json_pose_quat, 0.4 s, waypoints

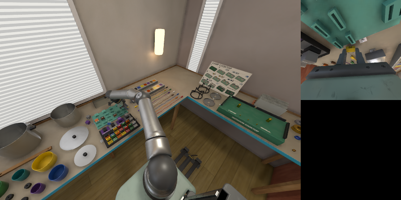R 669 -166 33, -16 -46 -87, 92 -39 3, 27. Base. Camera -4 97 773, 56 -47 -68, -65 -76 0
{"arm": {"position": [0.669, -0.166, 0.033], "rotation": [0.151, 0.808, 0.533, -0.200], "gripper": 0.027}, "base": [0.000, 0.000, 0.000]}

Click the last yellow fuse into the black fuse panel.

{"arm": {"position": [0.661, -0.114, 0.090], "rotation": [0.166, 0.916, 0.365, 0.004], "gripper": 0.000}}
